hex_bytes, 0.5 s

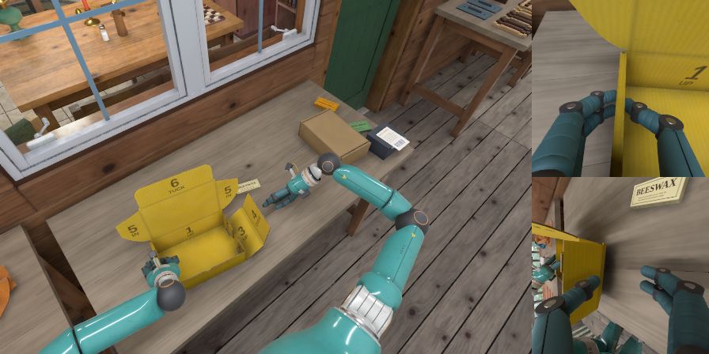R 60 922 612, -71 68 -19, 52 69 50, 55, tips 0 -37 145, 12 36 147, -12 35 147. L -284 958 412, -38 67 64, 86 1 51, 3, tips 0 10 143, 12 -10 145, -12 -11 145. Base. Camera 1006, 3 79 62, 100 -4 0

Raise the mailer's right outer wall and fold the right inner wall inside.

8027F081C8087ED7EF8F4800800800800800800800800800800800800800800800FF9800800800800800800800800800800800800
